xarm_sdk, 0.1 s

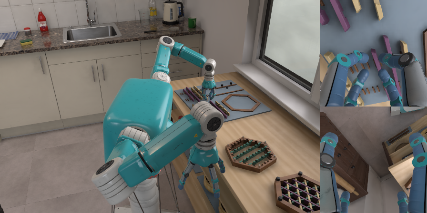R 303 -445 344, 0 0 -100, 83 56 0, 126, tips 0 -73 123, 72 0 123, 0 72 123, -72 0 123. L 322 551 74, 1 0 -100, 56 83 0, 26, tips 0 20 123, 20 0 123, 0 -20 123, -20 0 123. Base. Camera 293 -1094 974, -14 85 -51, 99 15 -3
right.set_servo_cartesian([302.7, -445.1, 344.4, -179.8, -0.1, 124.3])
right.set_gripper_position(850)
right.move_thumb(0.0, -72.6, 123.2)
right.move_index(72.4, 0.0, 123.3)
right.move_middle(0.0, 72.4, 123.3)
right.move_ring(-72.4, 0.0, 123.3)
left.set_servo_cartesian([322.0, 551.1, 74.0, 179.8, 0.5, 146.1])
left.set_gripper_position(177)
left.move_thumb(0.0, 19.8, 122.8)
left.move_index(19.6, 0.0, 123.0)
left.move_middle(0.0, -19.9, 122.7)
left.move_ring(-19.8, 0.0, 122.9)
base.move(0.0, 0.0, 0.0)

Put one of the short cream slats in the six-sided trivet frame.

right.set_servo_cartesian([302.8, -445.1, 344.4, -179.9, -0.1, 124.3])
right.move_thumb(0.0, -72.5, 123.2)
right.move_middle(0.0, 72.3, 123.3)
left.set_servo_cartesian([290.8, 609.0, 73.9, 179.8, 0.5, 152.6])
left.set_gripper_position(181)
left.move_thumb(0.0, 19.9, 122.8)
left.move_index(20.2, 0.0, 123.1)
left.move_middle(0.0, -20.4, 122.7)
left.move_ring(-19.9, 0.0, 122.9)
